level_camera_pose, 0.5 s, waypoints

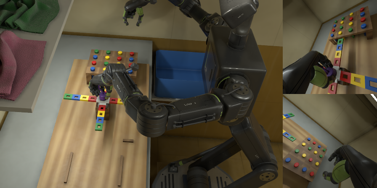R 10 883 1457, 0 100 0, -100 0 3, 21, tips 15 21 125, 15 72 125, 6 43 74, -10 40 66, -21 39 59. L -96 1020 1102, -1 100 -2, 58 -1 -81, 23, tips 15 -29 124, 21 -66 125, 3 -68 125, -12 -61 121, -28 -63 109. Base. Camera 1161, 4 67 74, 100 -6 0
R503721614500600500400500503021t500500500i500500500m500500500r500500500l500500500 L476755526499600498558499419023t500500500i500500500m500500500r500500500l500500500 B500500500

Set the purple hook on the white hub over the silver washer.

Rt500500499m500500501 L476756525500600498468499405008t500480494i499513496m501509497
